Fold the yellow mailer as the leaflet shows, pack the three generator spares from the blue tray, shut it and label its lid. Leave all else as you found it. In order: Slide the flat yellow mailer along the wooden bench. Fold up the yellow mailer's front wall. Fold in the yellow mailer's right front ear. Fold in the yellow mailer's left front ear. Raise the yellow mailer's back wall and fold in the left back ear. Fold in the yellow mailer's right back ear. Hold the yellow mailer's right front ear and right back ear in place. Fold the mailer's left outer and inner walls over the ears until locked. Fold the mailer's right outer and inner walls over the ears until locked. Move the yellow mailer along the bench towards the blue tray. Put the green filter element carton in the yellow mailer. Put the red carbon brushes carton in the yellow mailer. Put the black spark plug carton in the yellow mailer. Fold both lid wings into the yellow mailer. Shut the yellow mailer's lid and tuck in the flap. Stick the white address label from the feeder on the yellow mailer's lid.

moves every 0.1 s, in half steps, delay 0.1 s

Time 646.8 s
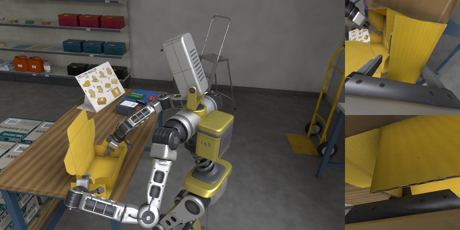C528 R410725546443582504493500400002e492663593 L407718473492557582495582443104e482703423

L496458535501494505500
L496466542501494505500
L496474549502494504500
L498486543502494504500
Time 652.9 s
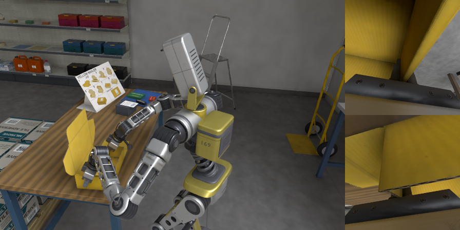C528 R410725546443582503493499400002e492663593 L401724483458591503491499400011e459690421

R499520509 L497504505
L500504504500500500500
hold
hold
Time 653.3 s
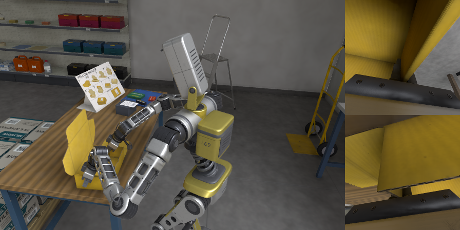C528 R410725546443582504493500400002e492663592 L400724484458591503492500400011e459690422

L499502502500500500497
L500502500
hold
hold
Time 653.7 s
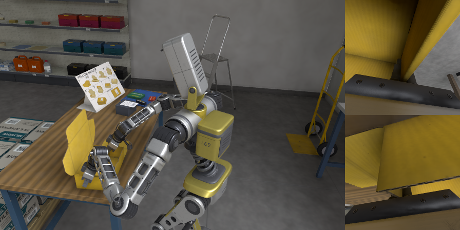C528 R410725546443582504493500400002e492663592 L400724484458591504492500400009e459690421

L499502502
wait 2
R501520510 L498514499
R500520507 L499524497
L499532497
R500520504 L499540497
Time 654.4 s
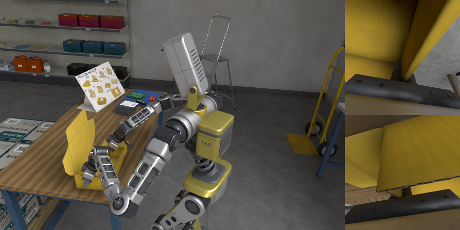C528 R410725546443582504493500400002e492663592 L400724484458591503492500400009e460690421

L498546496
R499518502500502500524 L499552495
R499516502 L500552496
R500512500
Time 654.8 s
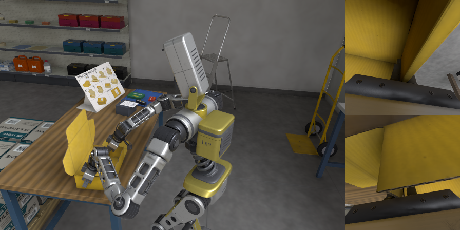C528 R410725546443582504492500400026e492664591 L400725484457590504492500400010e460690421

R500506500
R500496500500500500500
R504466498501500491500
R508430498498500480500e491446507
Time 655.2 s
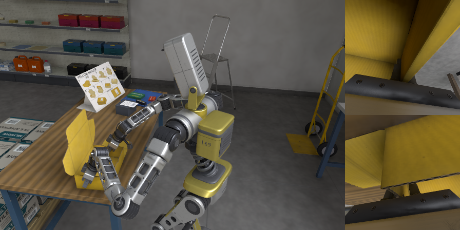C528 R411724546445583504492500400026e492663592 L400725484457590504492500400009e460690421

R512414503494500475500
R512420514489498472500
R507450539476496474500
R501478564462496477500
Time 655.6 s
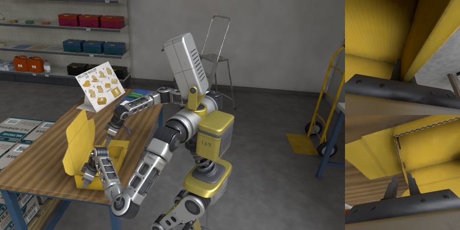C528 R414706548460592498493495400026e491653594 L400725484457590504492501400009e460690421

R499496579456496480500
R500500574458496484500
R498502546474498489500
hold
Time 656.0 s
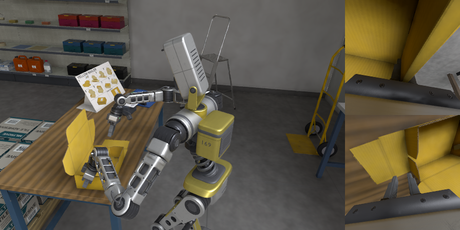C528 R415704564472591470493467406026e497657603 L400725484457590504492500400009e460690421

hold
hold
hold
R496504500500500500500
R509510520493504500474 L500542496
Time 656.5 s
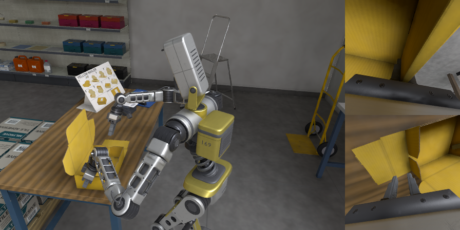C528 R415704564473591469493466406026e498657604 L400725484457590504492500400009e460690421

R532520556480510498500 L499532497
R549528585469516498500e576534571 L497520498498500499500
R557530592466518498500 L496508500500500500500
R552536589462514498500 L493494503500502500500
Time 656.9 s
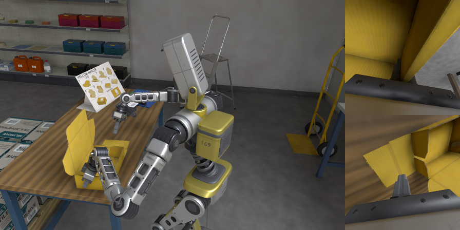C528 R420707572472588462488457410000e507662613 L400725484457590504492500400009e460691421

R540550585456506499500 L491476504500506500500
R526546565464500502500 L487462506502510501500
R514526532483498501500 L483462509502514501500
L480466509500518500500
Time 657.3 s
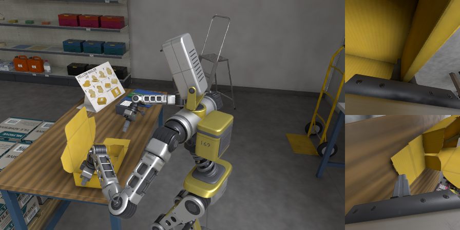C528 R430716592469572438481432430000e519672619 L398721484457590505488500401009e458689421

L480470509500520500500
R499514497 L485478510502516501500
R499536497498500499500 L492488505
R497552489497500501500
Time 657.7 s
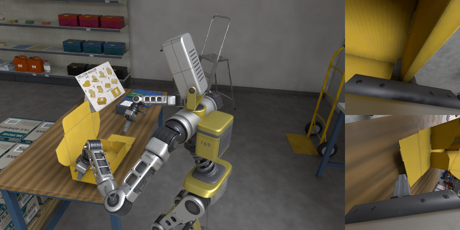C528 R431718592469571437482431430000e519673618 L395715486458590511475500403009e455686422

R494548478
R490532466
R486514454
R490504459 L500512500501500498500
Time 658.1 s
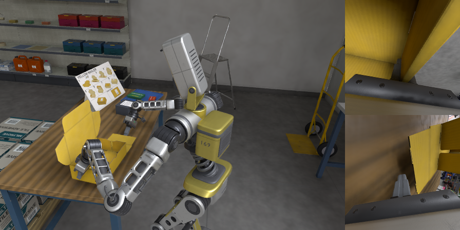C528 R429727588469570436482429431000e517677615 L394714486457590511475500403009e454686422

R496500476 L500532500
R500500493 L502546501
R499498497 L502550501
R499498497 L500540500
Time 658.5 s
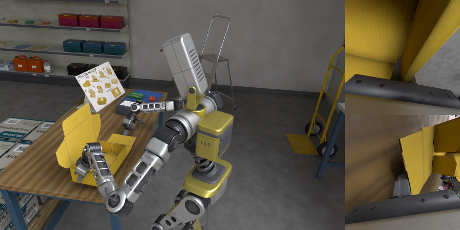C528 R428727582469570436482430431000e517678614 L394720486458590511475500403009e456687422

L500530500
R498500499 L500518500
hold
R498500499
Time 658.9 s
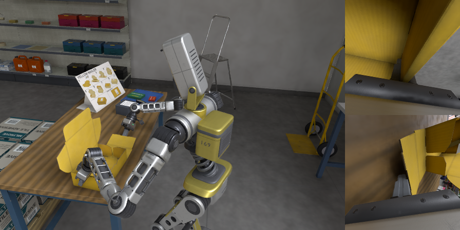C528 R428727582469570436482430431000e516678613 L394725486458590512475501403009e458689422

hold
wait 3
R500500500
hold
R500500500
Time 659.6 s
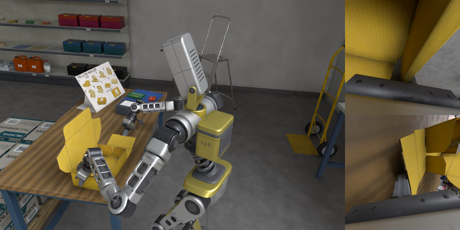C528 R428727582469570436482430431000e516678614 L394725486458590512475501403009e458689422

hold
R500500500498500499500
R498498499
R498482492500502500500
R495462481e503482514
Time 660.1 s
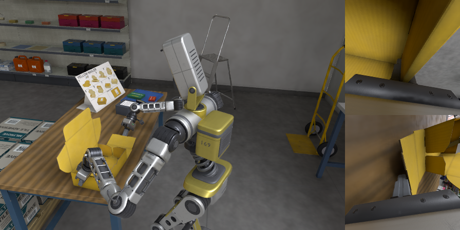C528 R428726582469570436482429432000e516678614 L394725486458590512475501403009e458689422

R491444472501504503500e504476516
R486434466501506505524e501476514
R485438467503506507500e498478511
R484450469506506506540
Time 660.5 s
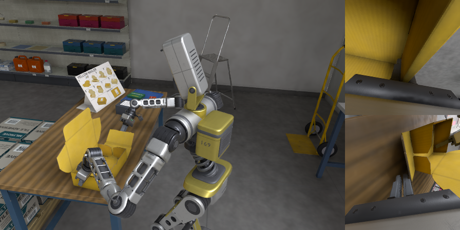C528 R427715577465570437481429432006e517674617 L394725486458590512475501403009e458689422

R480464467510508506524
R477470465513508505500
R485484475508506502500
R493494489
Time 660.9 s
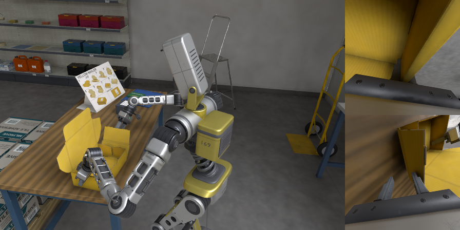C528 R422706569459573445481434427047e515670617 L394725486458590512475501403009e458689422

hold
hold
R485492479512504503514
R471484459524508507500
R464478443530510509500
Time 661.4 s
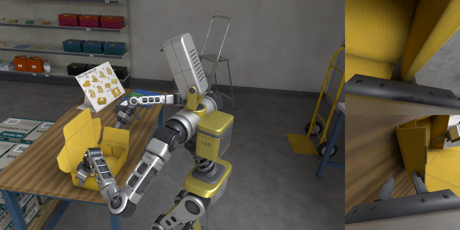C528 R421705567457574448480436426053e514668617 L394725486458590512475501403009e458689422

R465484442534512506500
R469488447536508503500e445450460
R474492454535506500500e446452454
R480500463535504496500
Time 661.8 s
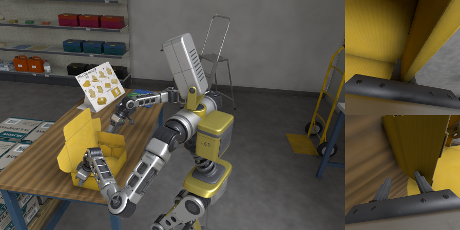C528 R415701555451582470477455414061e503659610 L394725486458590512475501403009e458689422

R487508464536500491500
R490518466537500489500
R491526469536500491500
R493532477531500491500
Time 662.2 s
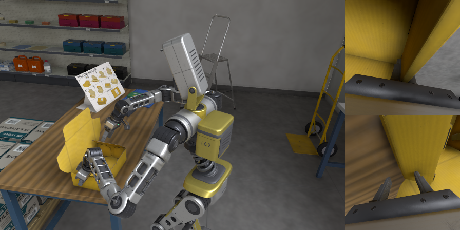C528 R412703548455589494474480405061e493652597 L394725486458590512475501403009e458689422

R495534485527500490500
R499536495516500493500
R502536501
R503532511
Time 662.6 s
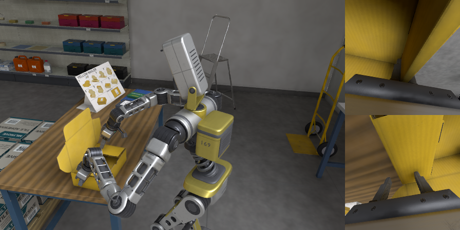C528 R411708545459590511473500404061e487652586 L394725486458590511475500403009e458689422

R506526517
R507522520
R507526520501500498500
R504532516
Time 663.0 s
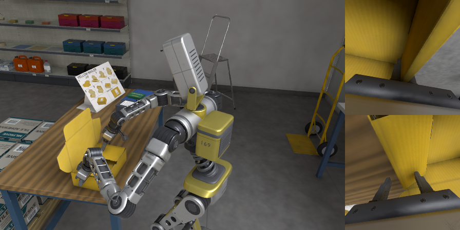C528 R411712546459590510474499403062e488654587 L394725486458590511475500403009e458689422

R502538508501500498497
R499546495
R497548486e492520474
R497540489e495512481
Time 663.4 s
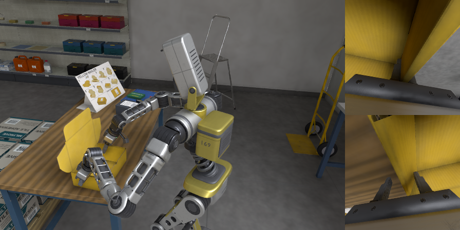C528 R412718548458590510474499403059e489658587 L394725487458590511475500403009e458689422

R500528500
R501516505504500498500 L500512496
R503508511505500496477 L500512493
R503502514505500499500 L499512490
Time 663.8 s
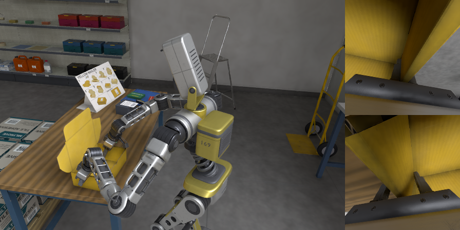C528 R411725546459590511474499403059e488660585 L394725487458590511475500403009e458689422

R505502526507502497478 L497512486
R506502534507502497500 L494512483
R505506543 L493512477
R504506540
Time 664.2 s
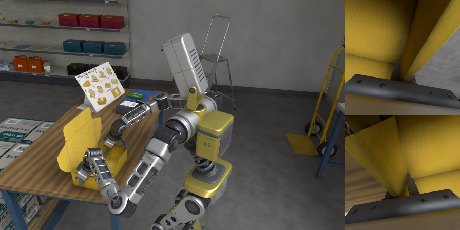C528 R412724546459591509476499403021e489659586 L395725487458590513474502403009e458689421

R503504534
hold
R501504526508504498488
R499504521
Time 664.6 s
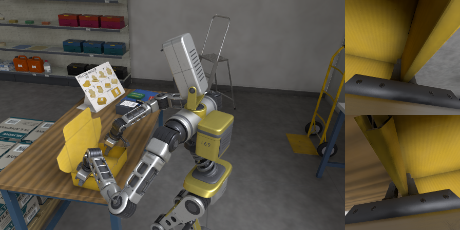C528 R412724548459591511476500403021e489659587 L394725486458590513474502403009e458689421

R497504524507504497497 L493512480
R495506513503504499500 L496512488
R494506506498504499500 L498512496
R495504501497502501500 L498510499
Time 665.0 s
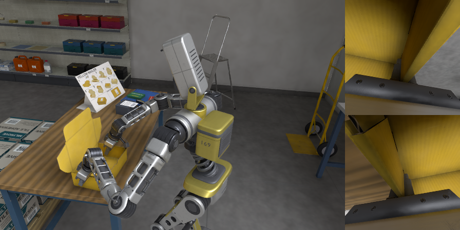C528 R412724547459591512475501403009e488659585 L395725487458590512474501403009e458689421

R496502500
hold
hold
hold
R497510501
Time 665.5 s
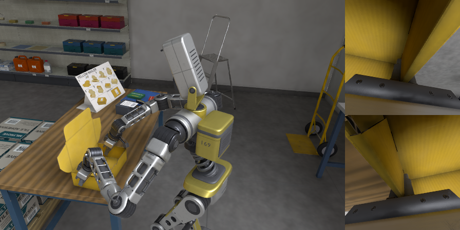C528 R412725547459591511475500403009e489660585 L395725487458590511475501403009e458689422

R498522503 L498512499
R500528504
R500534504
R500542504
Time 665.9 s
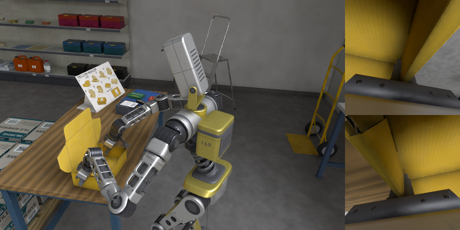C528 R412725547459591510475500403009e489660585 L395725487458590511475500403009e458689422

R500548504
R500550504
hold
hold
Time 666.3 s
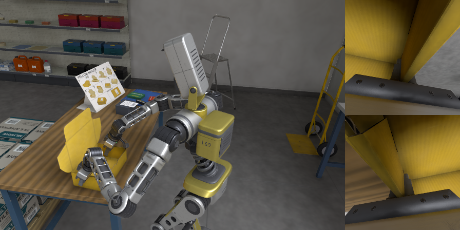C528 R412725547459591510475500403009e489661585 L395725487458590511475500403009e458689422

hold
hold
R500538504501502498523 L497510501
R498528503 L497506501
R492508502501500503500 L497504501
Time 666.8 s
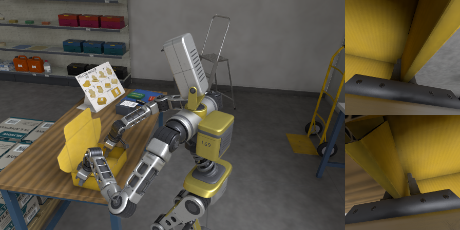C528 R412727547460591511475500403027e489662585 L395725487458590511475500403009e458689422

R492492502499500502500 L495502501
R503458499499500495500e496468507
R516420496497500486500
R526398492495500481500
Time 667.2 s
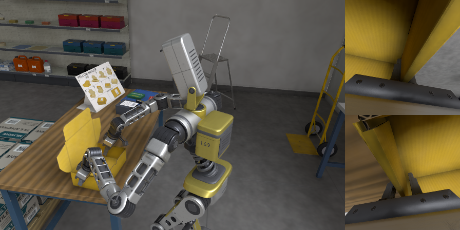C528 R412720547463592510475500403032e488659585 L394725487458590511475500403009e457689422

R532404498494500478540
R545432527495500481540
R559464557496500484540e530474567 L502500504
R568484573495504485531 L507490520500504500500
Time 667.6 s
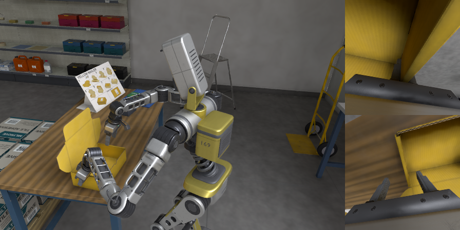C528 R419704548475597507475500403072e489649590 L394725487458590512475501403009e457689422

R572492574496510488500 L513480540500506500500
R576500571498516492500 L515482556500510500500
R577508570499520495500 L518492564502510501500
R577512567499522497500 L518498567502512501500
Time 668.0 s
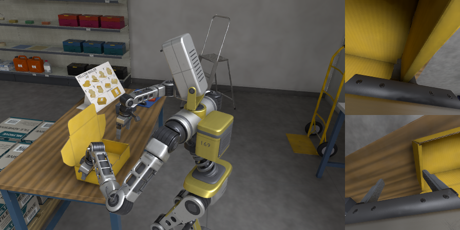C528 R436701565483598505467500406103e499647606 L396722496458590513470500405009e454691427

R578514568499524497500 L520498568501512498500
R578514568499526497500e573498560 L520498568501512498500
R577514567499526497500 L521500566503510499500
R576512564499524497500 L519500565503510499500
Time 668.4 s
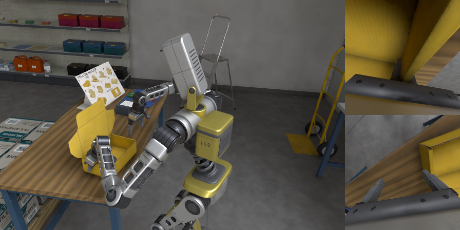C528 R452704580486599508451500413103e513649620 L400722510460590517462500408009e451695437

R578512565499524497500 L519498565503512499500
R577512567500526500500 L520498568502512501500
R577512567500526500500 L521500566500512500500
R578512565499524497500 L521498566500512500500
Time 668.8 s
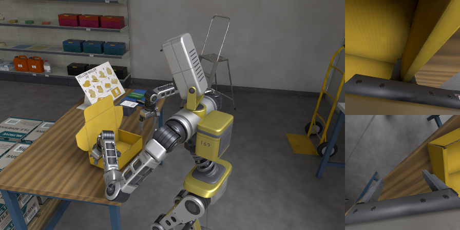C528 R466706592488599509437499422103e531649630 L404722522461590520455500411009e448698448

R578512565499524497500 L519498565503512499500
R576512564499524497500e592494513 L518498567503510499500
R571510561499524497500 L519500562501510498500
R545506538 L511500539
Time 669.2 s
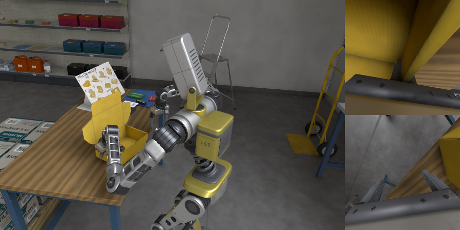C528 R484709608491599511423500436103e551650635 L408722538463590523447500415009e447700460

R517504515 L504500512
R500500500500500500500 L500500500
hold
hold
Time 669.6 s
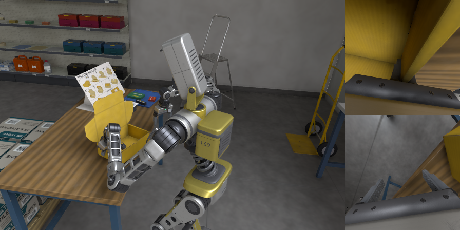C528 R488709611492599511420500440103e558649635 L409722542464590524446500416009e446700464

hold
L501500498
L504498498
hold
hold
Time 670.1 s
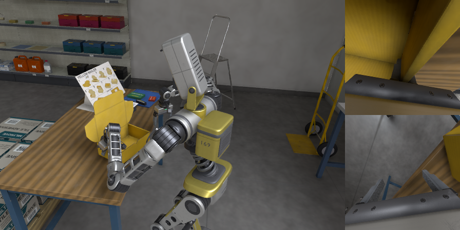C528 R488709611492599511420500440103e558649635 L410721542464590524446501416009e447700464

hold
R500496500 L500496500
R500484500e500482500 L500484500e497480498
R500468500e500464500 L500468500e497462498
R500454500e500456500 L500452500e498454499
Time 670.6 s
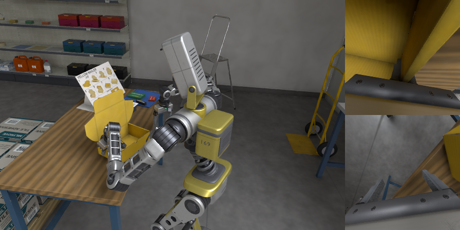C528 R488707611492599511420500440103e558648635 L410719541464590524446500416009e446699464

R500446500e500454500 L500446500e498454503
R500448500e500454500 L499448502e498454503
R500456500e500456500 L501454503e499456502
R501462498e500458500 L502458501e500458500
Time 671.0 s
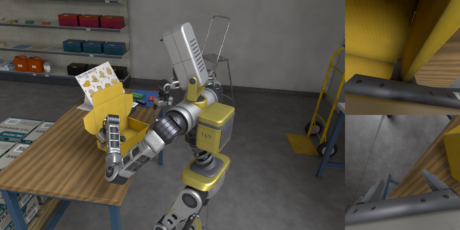C528 R488696611492599511420500440103e558638635 L410708541464590524446501416009e446689464

R500462500e500460500 L500460500e501458498
R500466500e500460500 L500468500e504460498
R500482500e500472500 L500482500e505472496
hold
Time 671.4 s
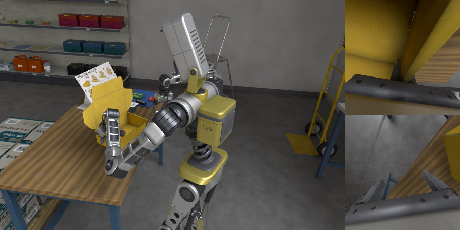C528 R488688611492599511420500440103e558629635 L410701542464590524446501416009e446680464

R500500500
hold
hold
hold
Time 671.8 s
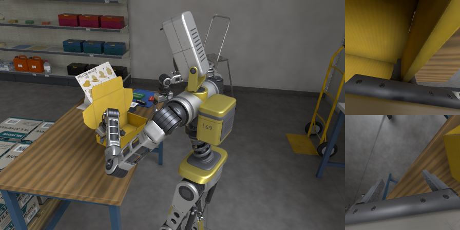C528 R488688611492599511420500440103e558628635 L410701542464590524446501416009e446678464

B500500502
B500500506
B500500512
B500500517
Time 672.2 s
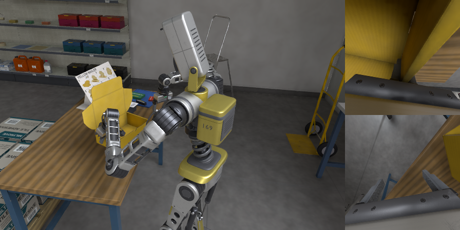C528 R487688610492599511421500439103e557628635 L409701540463590524447501415009e447678463

R500500500 B500500523
L501500498 B500500528
R498500499 B500500534
B500500539
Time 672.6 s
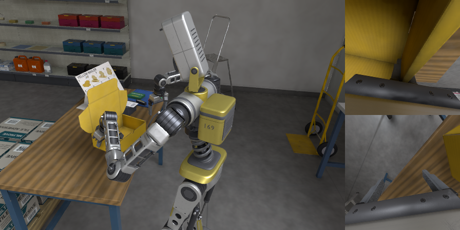C528 R480688607491599510426500433103e549628636 L407701531462590521453501412009e450678457

L498498499 B500500544
L498498499500500500500 B500500548
B500500553
B500500557
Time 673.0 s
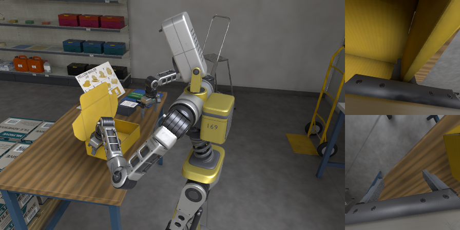C528 R468688599490599509434500425103e532628637 L405700515460590516463500407009e457678446

B500500562
B500500566
L501500498 B500500569
B500500572
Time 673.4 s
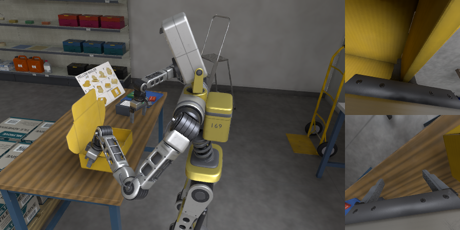C528 R453688585488599507448500414103e509628633 L406700491457590509481500402009e469678432

B500500576
R498500499 B500500579
B500500581
B500500582
